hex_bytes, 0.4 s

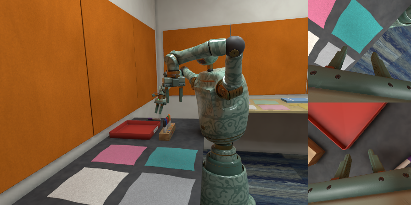R 17 383 1719, -28 93 -22, -63 -1 78, 42. L 98 174 1054, 0 100 2, 98 0 17, 60. Base. Camera 493, -1 17 99, 100 5 0

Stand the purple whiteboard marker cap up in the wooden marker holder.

7569AF7F8768630A309D6800800800800800800753800800800
